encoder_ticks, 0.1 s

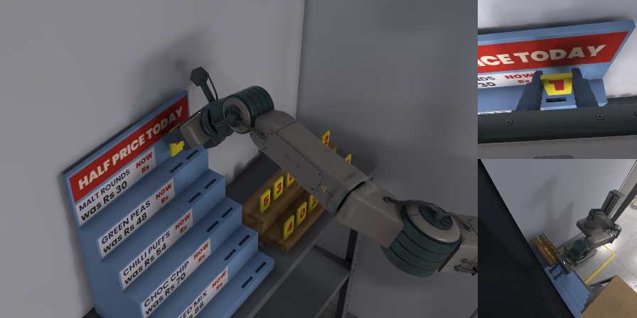R joints -64 69 -94 63 -99 -51 -11, 763 351 355, 79 10 -61, 12 -99 0, 35. Torso joints 533. Camera 2 970 1121, 52 -55 -65, -72 -69 0
1315,2831,979,2769,925,1472,1923,35,533

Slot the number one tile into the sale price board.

1318,2832,980,2760,925,1472,1930,25,533
